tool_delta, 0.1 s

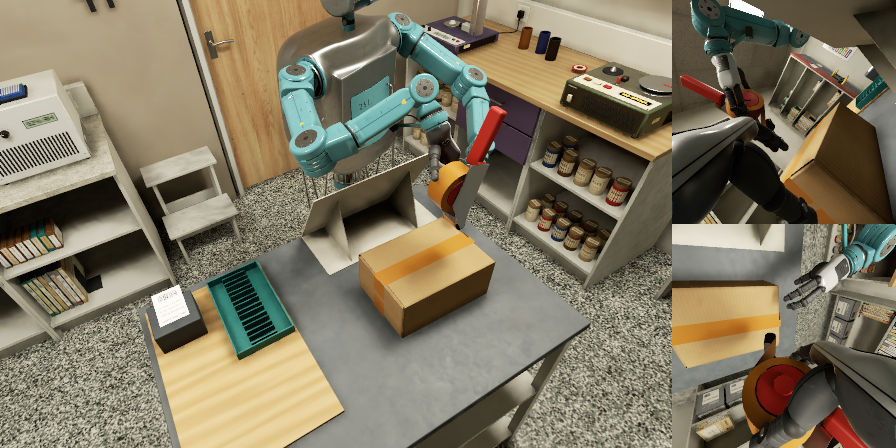R 213 611 749, -3 40 -92, 65 70 29, 96, tips 15 -10 123, 21 109 121, 4 109 126. L 286 814 893, -23 71 -66, 40 69 60, 87, tips 15 7 124, 21 -89 128, 4 -100 125. Base. Camera 972, -5 69 72, 100 7 0

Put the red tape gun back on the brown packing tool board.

R505481518497498500493t499530503i499483504m500473501 L463473473501496489509t500505499i500484497m500494501 B500500500
